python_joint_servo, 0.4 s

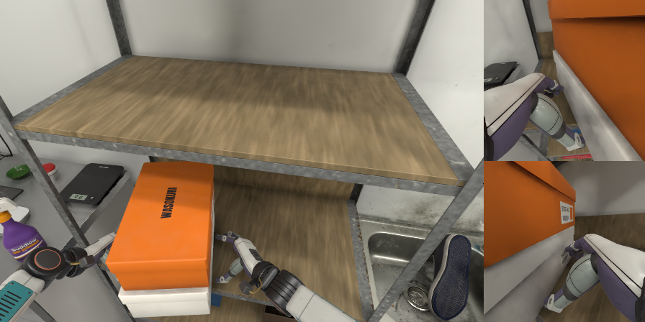R joints 20 15 -50 60 6 8 67, 530 30 51, 24 74 -63, 94 -1 34, 93, tips 15 -10 122, 21 104 119, 4 105 123, -13 106 120, -28 101 98. L joints 17 34 -24 62 88 -37 -19, 536 268 59, 2 -56 -83, -100 2 -4, 93, tips 15 10 122, 21 -104 119, 4 -105 123, -12 -106 119, -28 -102 98. Torso joints 688. Camera 113 -5 720, 78 -5 -62, -6 -100 0
right.servo_j([0.346, 0.264, -0.867, 1.050, 0.102, 0.147, 1.173])
right.gripper.move(0.093)
right.move_thumb(0.015, -0.010, 0.122)
right.move_index(0.021, 0.104, 0.119)
right.move_middle(0.004, 0.105, 0.123)
right.move_ring(-0.013, 0.106, 0.120)
right.move_little(-0.028, 0.101, 0.098)
left.servo_j([0.304, 0.601, -0.414, 1.086, 1.538, -0.640, -0.323])
left.gripper.move(0.093)
left.move_thumb(0.015, 0.010, 0.122)
left.move_index(0.021, -0.104, 0.119)
left.move_middle(0.004, -0.105, 0.123)
left.move_ring(-0.012, -0.106, 0.119)
left.move_little(-0.028, -0.102, 0.098)
torso.move(0.688)

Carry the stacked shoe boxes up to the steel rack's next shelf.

right.servo_j([0.333, 0.173, -0.794, 0.967, 0.054, 0.156, 1.080])
right.move_index(0.021, 0.104, 0.120)
right.move_middle(0.005, 0.105, 0.123)
right.move_little(-0.028, 0.102, 0.099)
left.servo_j([0.307, 0.557, -0.411, 1.051, 1.547, -0.620, -0.367])
left.move_thumb(0.016, 0.010, 0.122)
left.move_ring(-0.013, -0.106, 0.119)
left.move_little(-0.028, -0.101, 0.098)
